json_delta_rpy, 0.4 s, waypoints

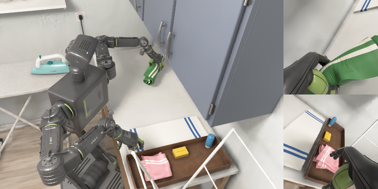R 365 -83 167, 0 0 -100, 82 57 0, 94, tips 15 -7 124, 24 102 125, 7 102 126, -10 40 66, -22 39 60. L 163 645 99, -1 -2 -100, -98 -20 1, 42, tips 16 -18 124, 23 -75 125, 6 -75 125, -10 -43 56, -22 -42 51. Base. Camera 735 -733 1228, -32 66 -68, 88 47 4

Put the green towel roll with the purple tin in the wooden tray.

{"right": {"position": {"x": 0.5, "y": -0.4, "z": -0.3}, "rotation": {"roll": 0.1, "pitch": 0.0, "yaw": 0.0}, "thumb": {"thumb_x": -0.1, "thumb_y": 0.0, "thumb_z": 0.0}, "index": {"index_x": -0.1, "index_y": 0.1, "index_z": 0.0}, "middle": {"middle_x": 0.0, "middle_y": -0.1, "middle_z": 0.0}, "ring": {"ring_x": -0.1, "ring_y": 0.1, "ring_z": -0.3}, "little": {"little_x": 0.2, "little_y": 0.0, "little_z": 0.1}}, "left": {"position": {"x": 100.6, "y": -104.9, "z": -28.3}, "rotation": {"roll": -0.1, "pitch": -0.4, "yaw": -17.3}, "grip": 0.28, "thumb": {"thumb_x": 1.0, "thumb_y": -27.2, "thumb_z": -7.1}, "index": {"index_x": -1.1, "index_y": 13.8, "index_z": -3.0}, "middle": {"middle_x": 0.0, "middle_y": 13.0, "middle_z": -3.6}, "ring": {"ring_x": -0.1, "ring_y": 0.3, "ring_z": 0.2}, "little": {"little_x": 0.3, "little_y": 0.0, "little_z": -0.1}}, "base": {"forward": -0.2, "left": 0.2, "turn_left": 0.0}}
